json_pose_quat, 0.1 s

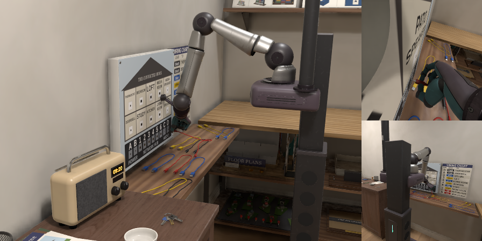R 548 -73 91, 40 -7 -92, -10 -99 3, 1, tips 19 34 107, 22 56 108, 6 45 63, -10 44 55, -22 42 50. Base. Camera -117 1757 624, 32 -92 -24, -94 -33 1
{"arm": {"position": [0.548, -0.073, 0.091], "rotation": [0.024, 0.978, -0.046, 0.204], "gripper": 0.001, "thumb": [0.019, 0.034, 0.107], "index": [0.022, 0.056, 0.108], "middle": [0.006, 0.045, 0.063], "ring": [-0.010, 0.044, 0.055], "little": [-0.022, 0.042, 0.050]}, "base": [0.000, 0.000, 0.000]}

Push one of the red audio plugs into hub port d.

{"arm": {"position": [0.553, -0.074, 0.095], "rotation": [0.029, 0.978, -0.045, 0.202], "gripper": 0.000, "thumb": [0.022, 0.044, 0.102], "index": [0.021, 0.046, 0.101], "little": [-0.022, 0.043, 0.050]}}
